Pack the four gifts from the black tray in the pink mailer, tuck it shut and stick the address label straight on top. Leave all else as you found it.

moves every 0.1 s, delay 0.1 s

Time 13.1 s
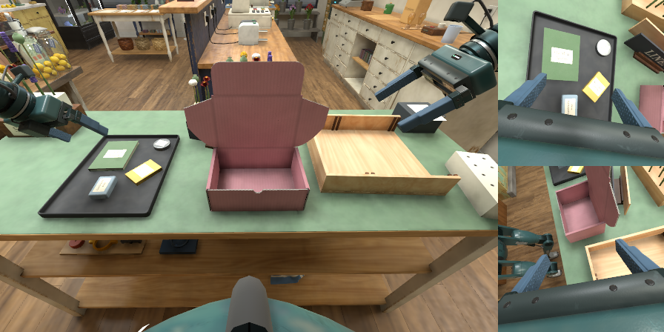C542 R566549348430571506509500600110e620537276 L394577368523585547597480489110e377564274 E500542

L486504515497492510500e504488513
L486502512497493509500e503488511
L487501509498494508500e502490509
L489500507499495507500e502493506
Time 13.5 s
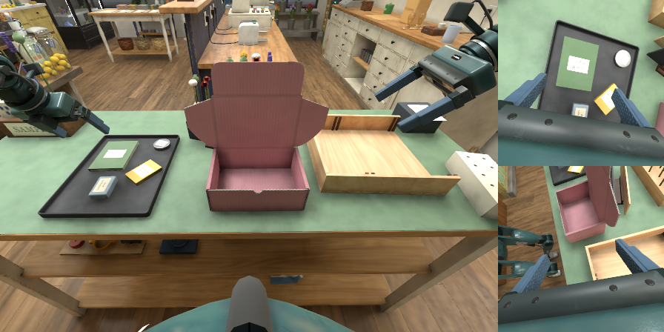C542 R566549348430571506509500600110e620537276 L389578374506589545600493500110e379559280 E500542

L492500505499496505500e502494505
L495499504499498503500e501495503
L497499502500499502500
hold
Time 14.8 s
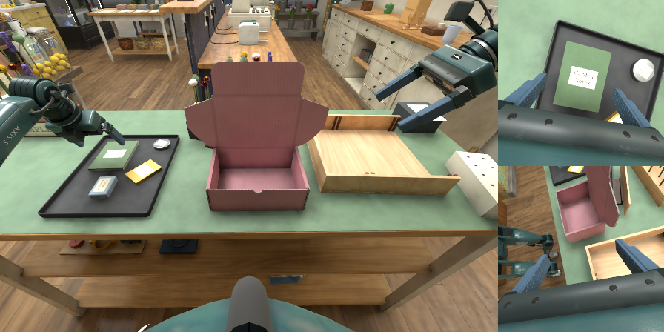C542 R566549348430571506509500600110e620537276 L389596384499590543600500502110e386561286 E500542

L502523508
L500517505
L500515504
L499509503
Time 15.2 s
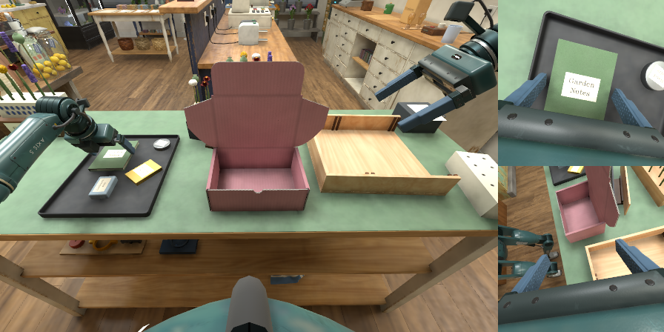C542 R566549348430571506509500600110e620537276 L390607388499590543600500501110e390564289 E500542

hold
hold
hold
L500501500500500499460
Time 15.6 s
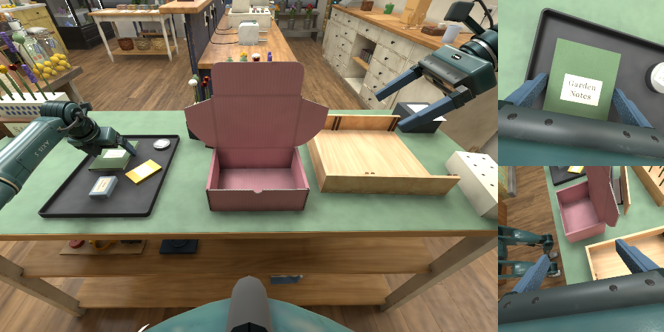C542 R566549348430571506509500600110e620537276 L390609388499590544600500502110e391565290 E500542

L500501500500500499460
L501501500500500499460
L501502500500500500490
L501494500500501499490
L502480500500501499490
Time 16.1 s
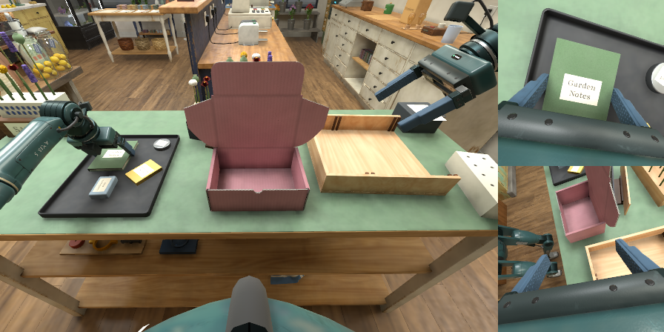C542 R566549348430571506509500600110e620537276 L390609388499590544600500502103e390565290 E500542

L507465496500504500500
L518457488500511500500
L529463480500518500500
L537477474500524500500
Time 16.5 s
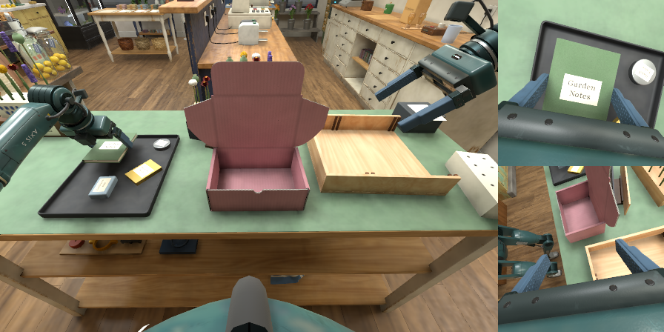C542 R566549348430571506509500600110e620537276 L394598386503590543600500494103e388562289 E500542

L542489471500527500500
L544492470500528500500
L544492470500528500500
L544492469499528500500
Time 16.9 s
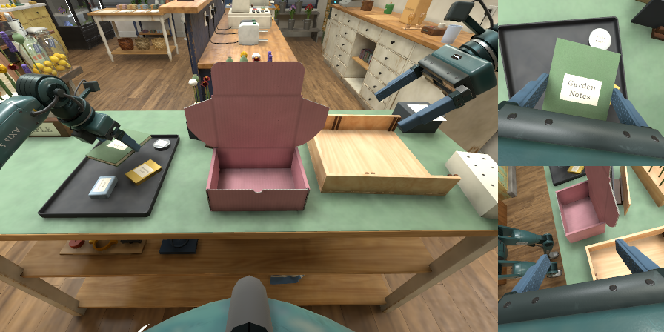C542 R566549348430571506509500600110e620537276 L410590375517590540591500459103e383562283 E500542

L544493469499528499500e500505496
L543492468500528499500
L545492469500528500500
L548493470500527500500
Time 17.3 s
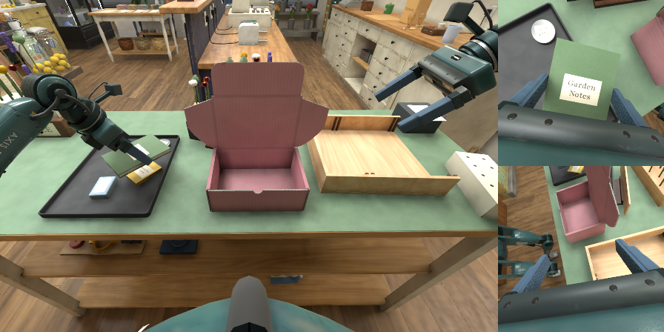C542 R566549348430571506509500600110e620538276 L428587361532590530568500427103e382564280 E500542

L552494474499526500500
L554495478499524500500
L557496485500521499500
L558498492500517499500
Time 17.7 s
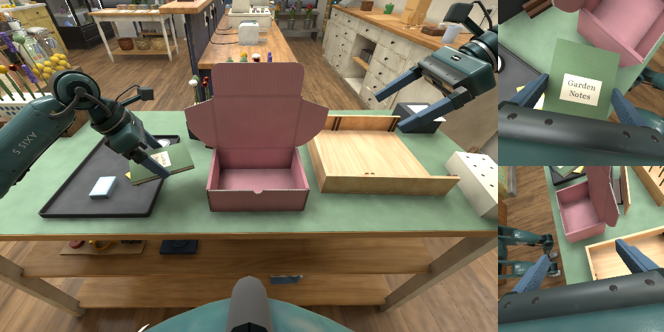C542 R566549348430571506509500600110e620538276 L449585350540590516537500407103e386565285 E500542

L558499497500514500500
L558500502500511500500
L558501505500509500500
L558501506500508500500
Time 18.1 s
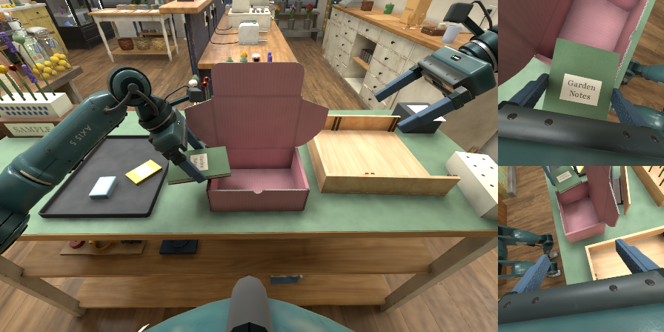C542 R566549348430571506509500600110e620538276 L473584348543590507516500401103e400566297 E500542

L557501505500508500500e545499521
L555501505500508499500
L548501504501508499500
L536500504501506500500
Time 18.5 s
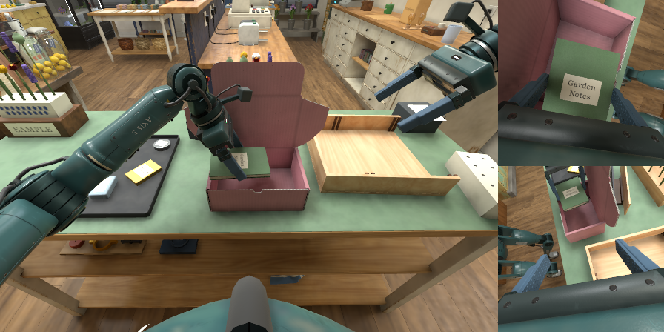C542 R566549348430571506509500600110e620537276 L497585350544590501504499400103e419565306 E500542

L522500502
L509500501
L502500500500500499500
hold
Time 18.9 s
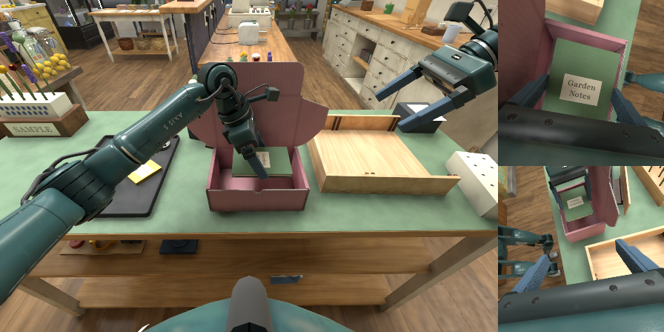C542 R566549348430571506509500600110e620537276 L508585351543590499499500400103e428563309 E500542

hold
L502511502
L503524504500501500500
L503534503
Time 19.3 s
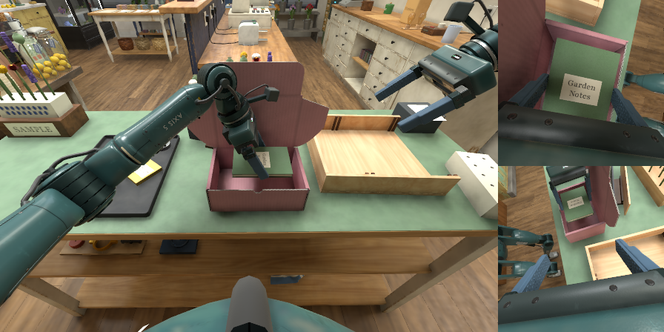C542 R566549348430571506509500600110e620537276 L508586351544590499499500400103e428563308 E500542

L501537502
L500538500
L499535500
L499526500
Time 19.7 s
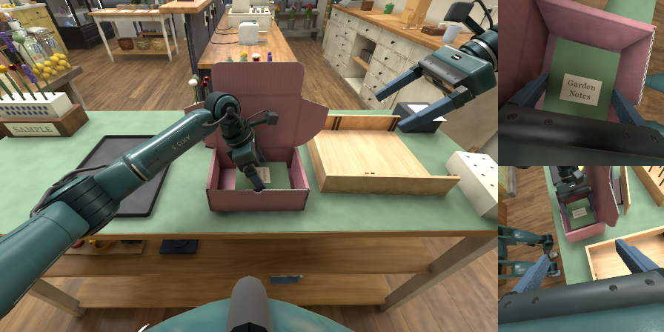C542 R566549348430571506509500600110e620537276 L509601352544590499497500400103e428570306 E500542

L499517500
L500508500
L500503500
hold
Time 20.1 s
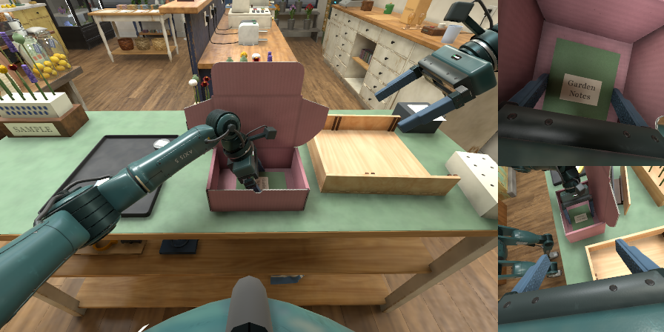C542 R566549348430571506509500600110e620537276 L509609352544590499498500400103e428573304 E500542

hold
L500502500500500500510
hold
hold
hold
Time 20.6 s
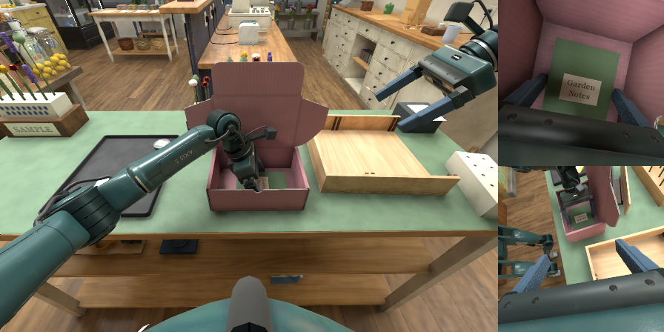C542 R566549348430571506509500600110e620537276 L509609352544590499497501400110e428573304 E500542

L500494500
L500481500e502495503
L500464500
L501451499
L495447500500499500500
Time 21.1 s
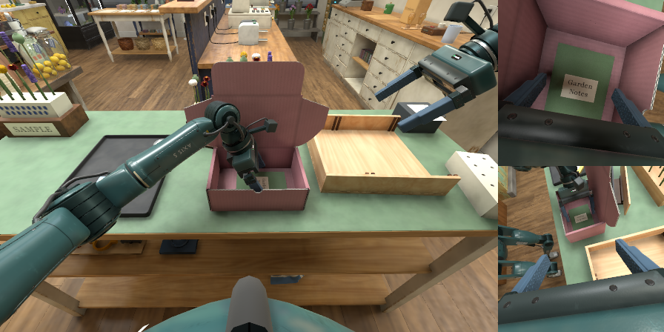C542 R566549348430571506509500600110e620537276 L509602352544590499498500400110e428570305 E500542

L484450499499498500500
L469464499499495501500
L455481498500493501500
L446494498500492500500e460506486
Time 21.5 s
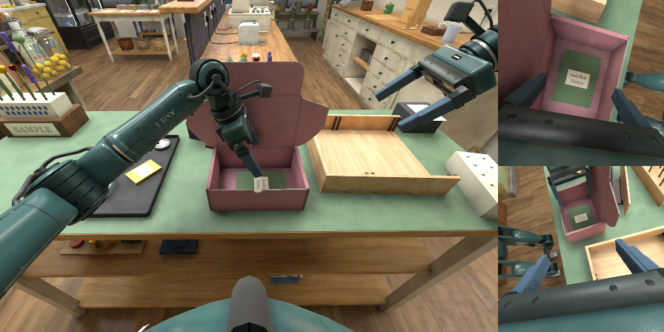C542 R566549348430571506509500600110e620537276 L502582352544590500501500400110e424562308 E500542

L443499498499492500500
L444500499499491500500
L444500500500490501500
L443501501500488501500
